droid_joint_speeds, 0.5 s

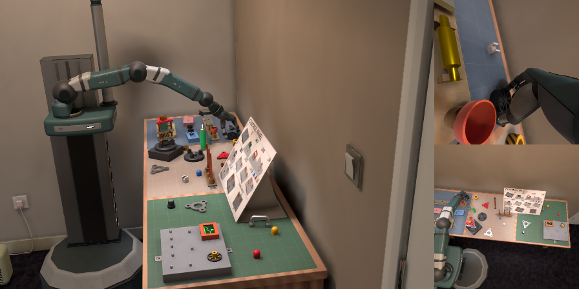R joints -96 73 51 15 -32, -10 777 20, 31 18 -93, -51 86 0, 42, tips 15 8 124, 15 85 126, 6 44 74. Torso joints 656. Base. Camera 2260 464 867, -93 9 -36, 12 99 -4

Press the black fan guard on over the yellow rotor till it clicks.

[0.00, 0.00, 0.00, 0.00, 0.00, 0.66, 0.000, 0.012, 0.000, 0.000, -0.013, 0.000, 0.000, 0.000, 0.000, 0.000, 0.000, 0.000, 0.000]
